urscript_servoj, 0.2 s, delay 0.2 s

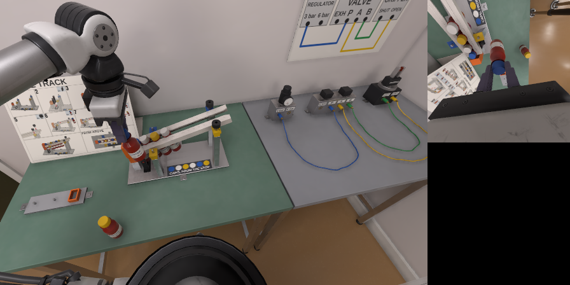R joints -81 112 70 118 67 100 50, 609 132 295, 1 12 -99, -100 2 -1, 26. Torso joints 687. Base. Camera 247 -16 626, 64 -14 -75, -21 -98 0
servoj([-1.4192, 1.9474, 1.2216, 2.0642, 1.1720, 1.7525, 0.8646])
rq_move(195)
set_torso([0.687])
set_base([0.000, 0.000, 0.0000])

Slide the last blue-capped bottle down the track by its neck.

servoj([-1.1408, 2.0167, 1.1842, 1.9650, 1.0485, 1.7652, 0.6345])
rq_move(216)
set_torso([0.686])
